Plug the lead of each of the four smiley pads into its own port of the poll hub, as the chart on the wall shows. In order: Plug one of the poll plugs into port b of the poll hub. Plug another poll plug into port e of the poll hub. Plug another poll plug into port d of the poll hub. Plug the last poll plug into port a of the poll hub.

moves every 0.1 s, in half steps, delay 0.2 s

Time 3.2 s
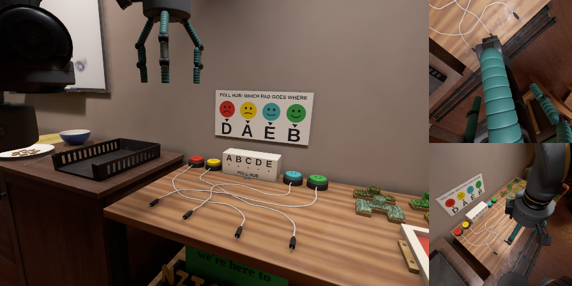C514 R474500393500600500590500457128e425412363

hold
B500496500
B500487500
B500474500
B500462500
B500452500
B500444500
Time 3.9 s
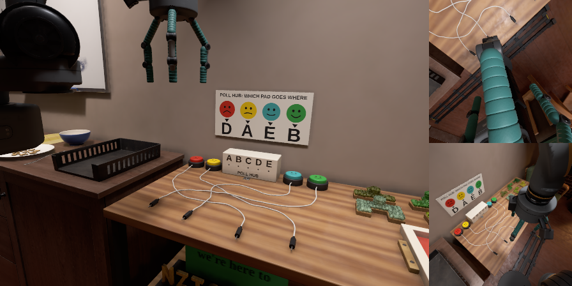C514 R481499390501600500590499457128e429412361

B500439499
B500437499
B500438500
B500441500
B500448500
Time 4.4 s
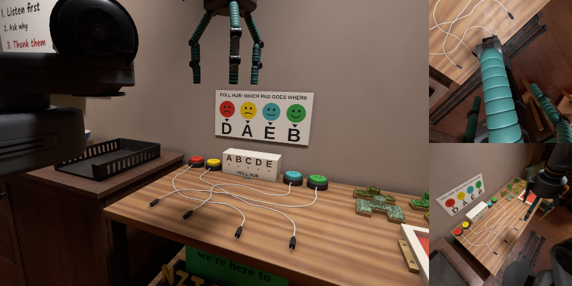C514 R510500375500600500590500457128e457412348

B500457500
B500467500
B500480500
hold
hold
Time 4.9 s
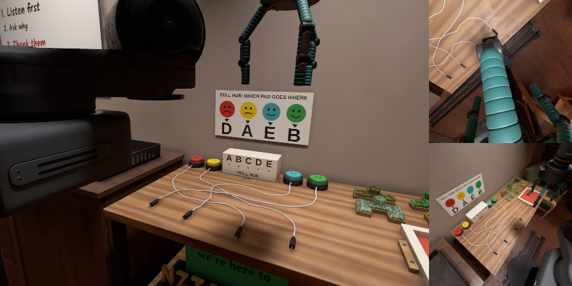C514 R533500365500600500590500457128e481412336

hold
hold
hold
hold
hold
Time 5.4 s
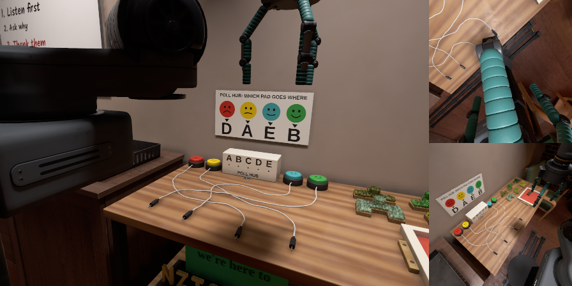C514 R532500365500600500590500457128e482412336

hold
R493504506500500500460
R484510513499500502460
R472520528497498503460
R461530541493496506460
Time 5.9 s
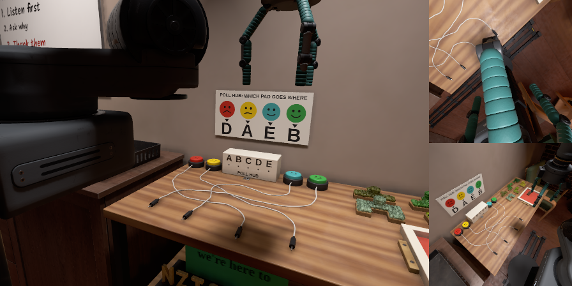C514 R532500365500600500590500457126e482412336

R452542554486492514460
R448550564482486519460
R450554564483480523460
R451554561484476526460
R453550555484472526464
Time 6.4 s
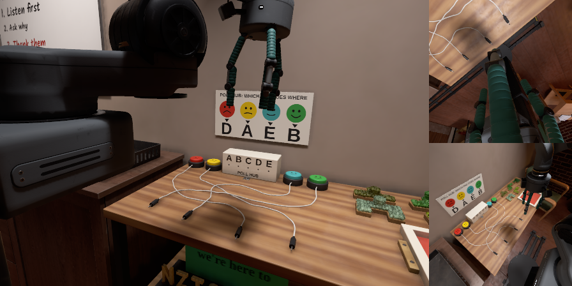C514 R521509377491599490592505462090e488412348

R457548552484470524500
R457550552484468524500
R457550550487466523500
R457548546490464522500
R456548543490462520500
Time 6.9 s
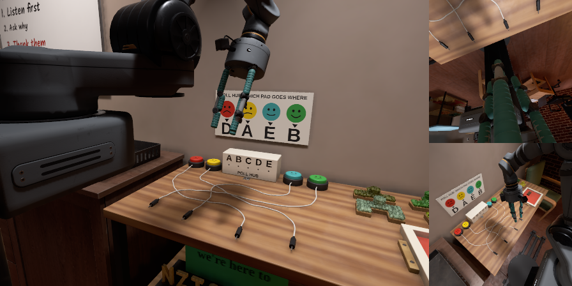C514 R507525394472590466596526488045e500422377

R456548543490462520500
R454550542492460521500
R452552542495460519500
R451550539497460520500
R449550538499460521500
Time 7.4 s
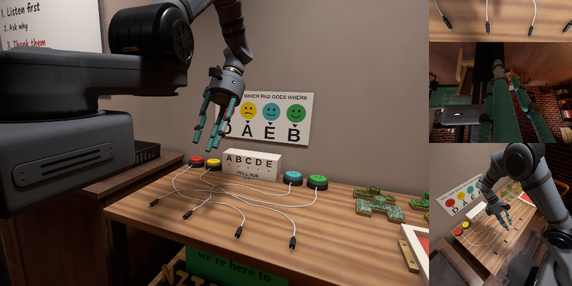C514 R495539406471579446587545519045e499438404

R447550538499462521500
R445552537500464522500
R442552534504464523500
R440554533506466524500
R440556533505468526500
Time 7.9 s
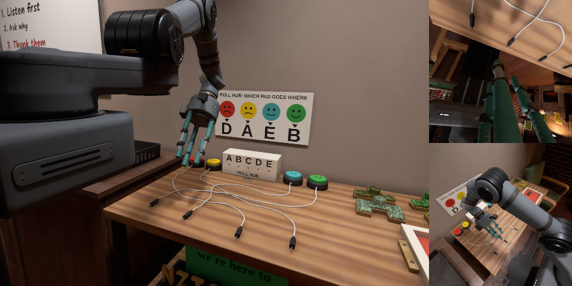C514 R482552415477572435567560544045e487455424

R439560530506472528500
R438564528508478529500
R447560521510486523500
R460552515511492517500
R478540509507496509500
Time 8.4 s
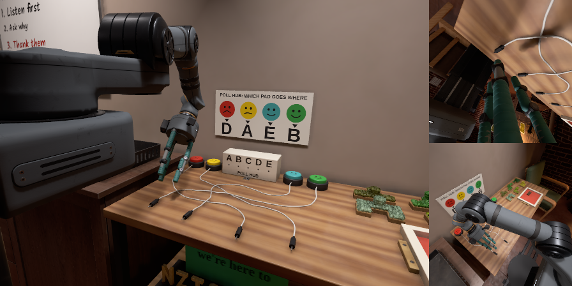C514 R465568423478570432534571561045e475472435

R490526503505500504500
R496512500
hold
R500500500
hold
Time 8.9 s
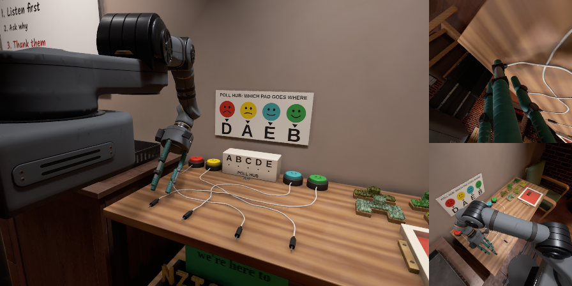C514 R459577425475571434526571566045e472479437

R500500500500500500494
R501504496
R500508494499500502483
R498514489
R497518486
R496520483
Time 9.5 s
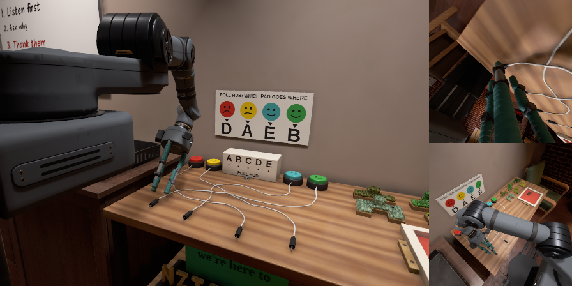C514 R459578424475571434525571566034e473479437

R496518483
R497514486500498500500
R497512490500498500491
R497510497
R500506500
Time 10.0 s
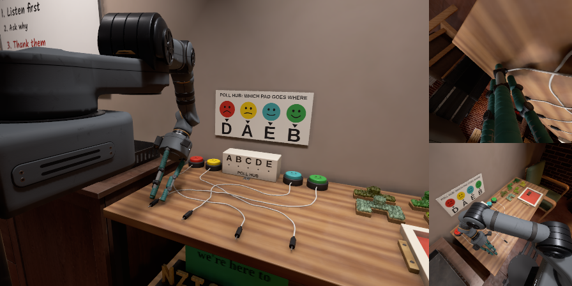C514 R458583420475570434525571566028e472481437

R498506499
R498506499500500500481
hold
R498504499
R500502500
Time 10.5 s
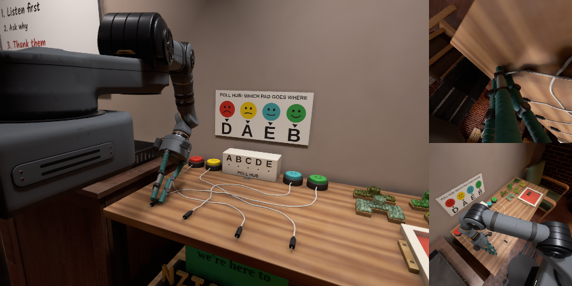C514 R458584420475571434525571566018e472482437

hold
hold
hold
hold
hold
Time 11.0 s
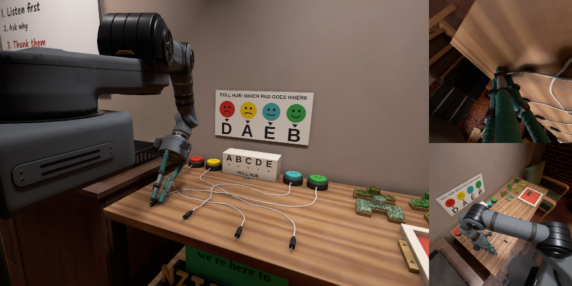C514 R458584420475570434525571566015e472482437

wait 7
R501492498
R502478501500502500500
R512460507497506497500
R524448511494510493500
R539450521488524491500
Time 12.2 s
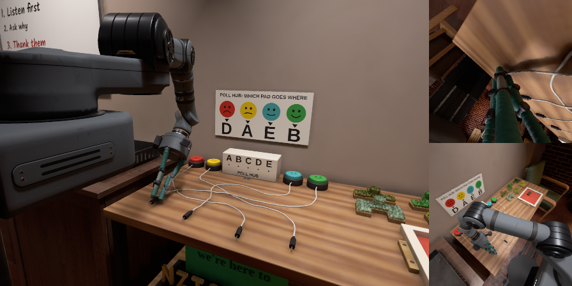C514 R458582420475571434525571566015e472480436

R547458528485538490500
R551468530485548490500
R545478528485552490500
R540484524486556492500
R536488524487556495500
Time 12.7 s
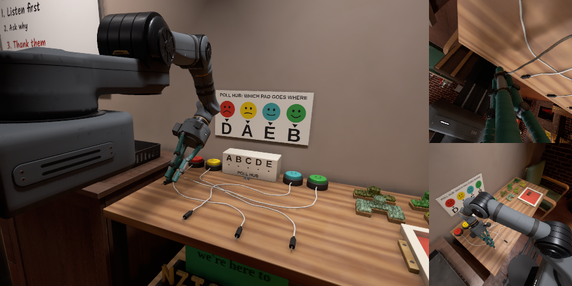C514 R469569427460566437550574546015e484477434

R536492524487556495500
R532494523488556498500
R530494522490558498500
R532494523490560498500
R532494523491560501500
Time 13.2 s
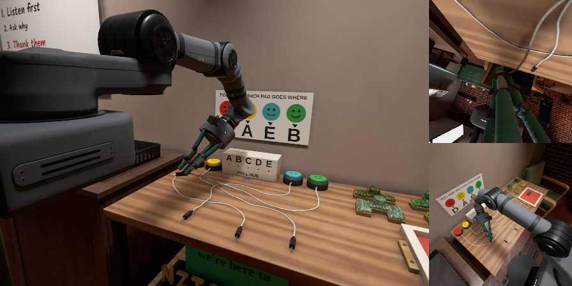C514 R479567433434562457567574504015e502483427

R529496524493560502500
R528498523493558502500
R528496521493558502500
R530498522493560502500
R530498522495562502500
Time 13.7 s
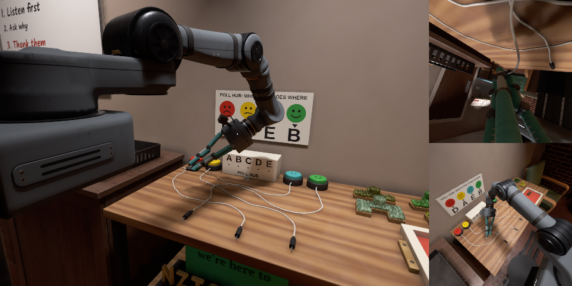C514 R486566439419559494556573462015e517480416

R530498522495560502500
R529500520496558500500
R528502521497558501500
R530502522497560501500
R533502521497562501500e514474469
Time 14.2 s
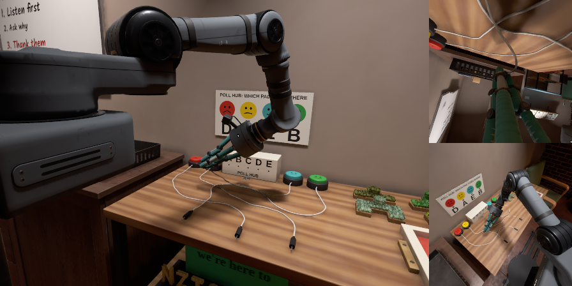C514 R494565445427558536524571434015e526470404

R533502521497560501500e509474476
R535504520497560501500
R535506522498560499500
R535508522496560499500
R537510520494560498500
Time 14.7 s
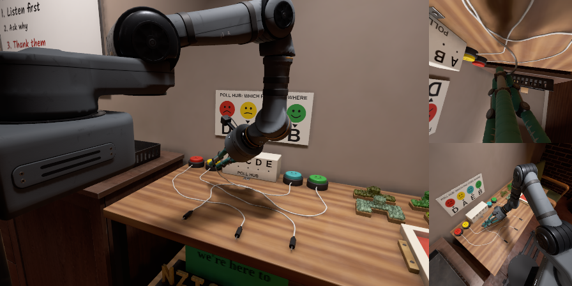C514 R503566450457558569483570430015e528464397

R543514523493560495500
R544520525492556493500
R541524526492544493500
R537526527492530493500
R528524523496516494500
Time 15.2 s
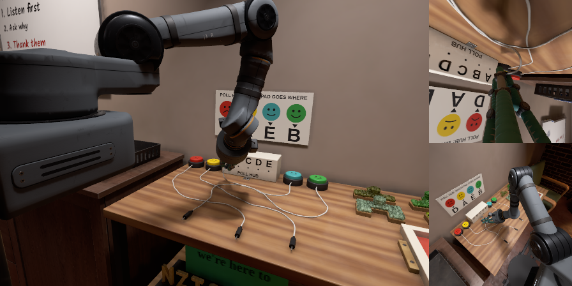C514 R513571456499563577451567444015e521464402

R514518518497506497500
R507508511
R502502505
hold
hold
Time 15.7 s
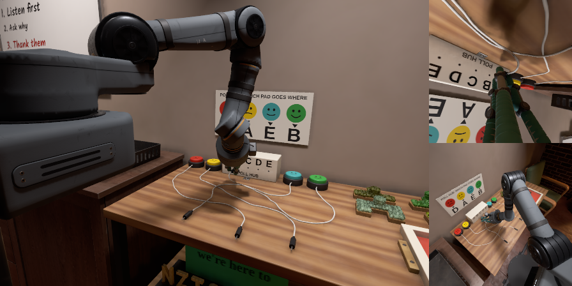C514 R518576460509566574448567447015e516467409

hold
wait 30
R501500503
R502500507
R503500510500502500500
R504500512
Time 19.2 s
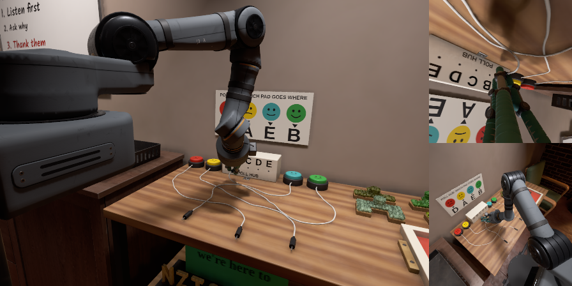C514 R518576461509566575448567447015e515467409

R504500512
R505502510497502501500
R505500510
R505500510
R503500510
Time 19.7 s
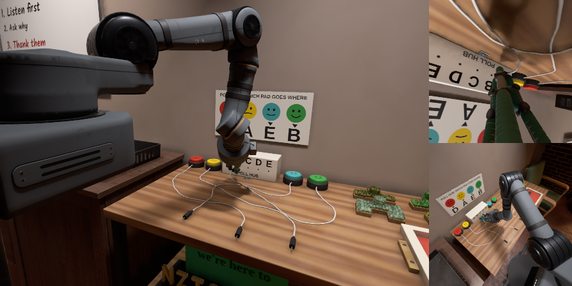C514 R519576464510567574447566447015e514467411

R503500510
R505500510
R505500508
R505500508
R505500508
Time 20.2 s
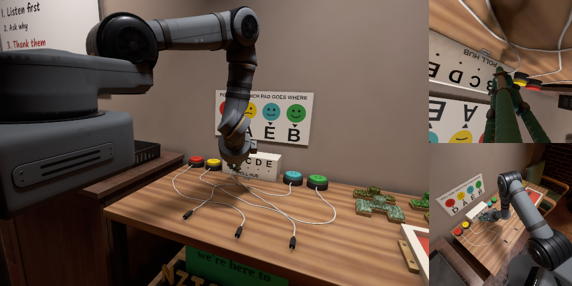C514 R521576467510567574447566447015e513467412

R504500512
R505498515
R507498515500498500500
R507498515
R508498518
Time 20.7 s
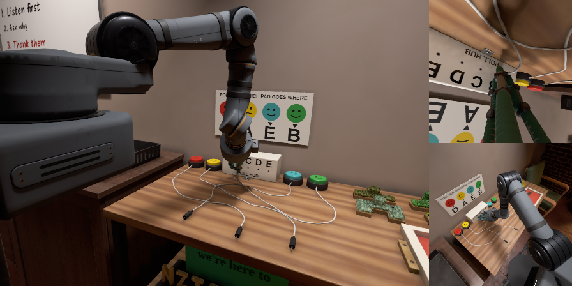C514 R522576468510568573446565447015e512467413

R509498521
R512498526503500499500
R512498526
R510496523
R509496521
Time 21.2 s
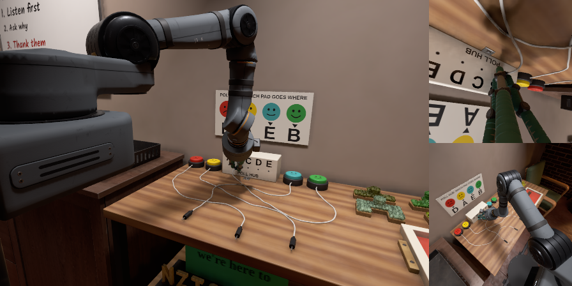C514 R523576470507569572446563444015e512466414

R508496518
R506498513
R503498510506502496500
R500498504
R499500502505502498500
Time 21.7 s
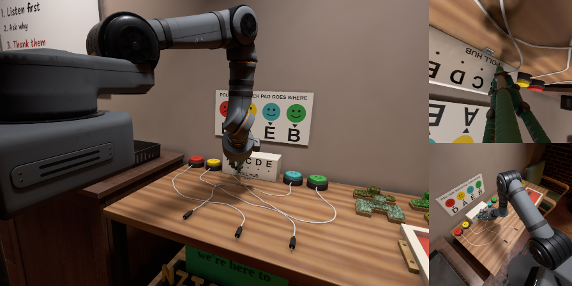C514 R523576470508569572447564444015e512466414

R496500499
R497500497
hold
hold
hold
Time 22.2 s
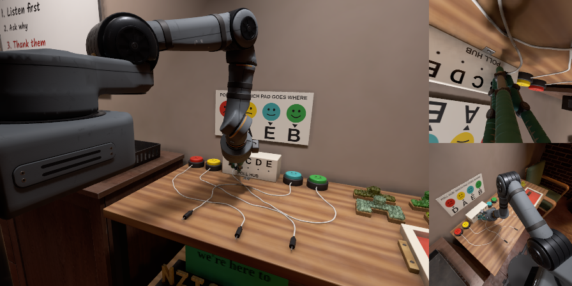C514 R522576470510567574447566447015e512467414

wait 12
R497500497500500500510
hold
R497500497
hold
hold
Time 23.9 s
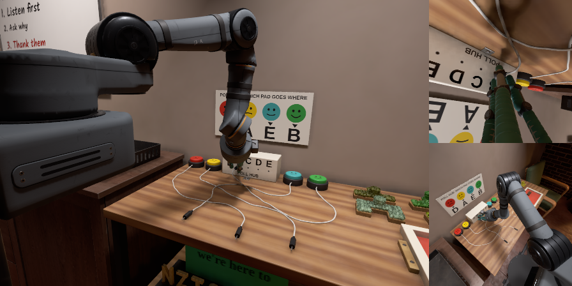C514 R522576469510567574447567447025e512467413

R500494496
R499486487
R494476472498498499500
R488466457496496499500
R477466447493484495500
R466474442488468491500
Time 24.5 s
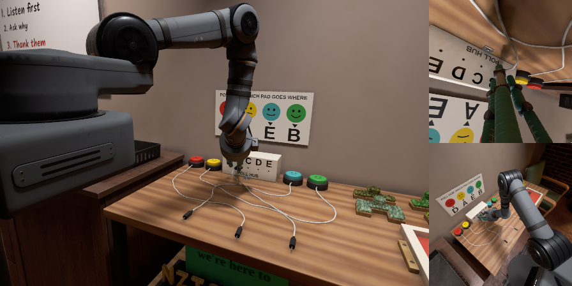C514 R521573466510567574447566447025e512464411

R463484445487454489500
R465492452489448489520
R467496458492444488500
R467498462493442489500
R469500465496442488500
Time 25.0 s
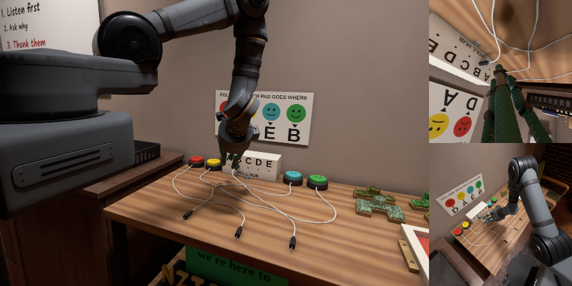C514 R513566452494573568472564429026e516453401

R472500466498442489500
R473500469497440490500
R475502469499440491500
R477502470502442490500
R477502470503442493500
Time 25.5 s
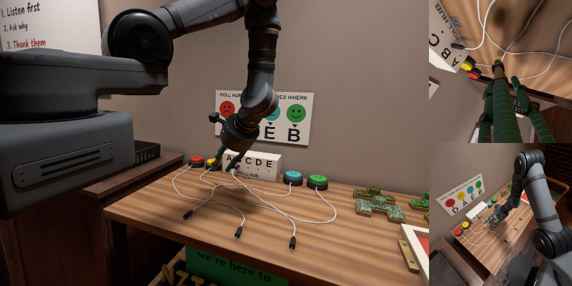C514 R506566443471577557516563424045e520450397

R478502473505442493500
R478502473504440495500
R481502471504440495500
R481502471506440496500
R481504471505440498500
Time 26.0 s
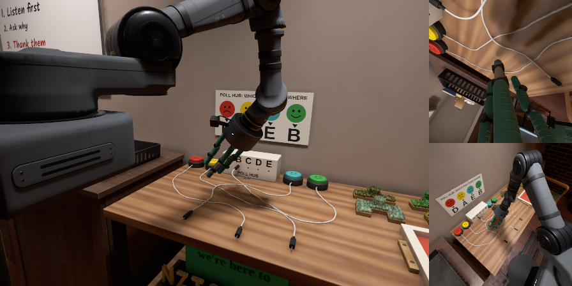C514 R500566435449579534561561450045e521451399

R483504472504442500500
R485504473504442501500
R485504473504442501500
R485506473504440501500
R485506473504440501500
